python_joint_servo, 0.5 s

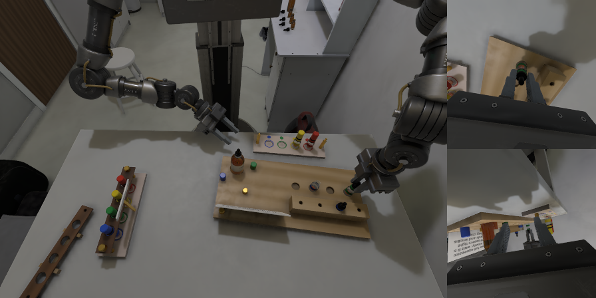R joints 28 34 -92 115 16 -35 33, 365 1 46, 48 70 -53, -82 57 0, 48. L joints 87 28 -124 64 -56 12 34, 610 350 75, 1 0 -100, 99 -11 0, 20. Torso joints 789. Base. Camera 819 -66 666, -54 4 -84, 10 100 -1
right.servo_j([0.480, 0.585, -1.613, 2.012, 0.279, -0.620, 0.573])
right.gripper.move(0.048)
left.servo_j([1.517, 0.496, -2.169, 1.115, -0.977, 0.212, 0.588])
left.gripper.move(0.020)
torso.move(0.789)
base.move(0.000, 0.000, 0.000)

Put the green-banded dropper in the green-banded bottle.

right.servo_j([0.467, 0.620, -1.628, 1.962, 0.285, -0.529, 0.579])
left.servo_j([1.526, 0.486, -2.210, 1.115, -0.947, 0.235, -0.488])
left.gripper.move(0.000)
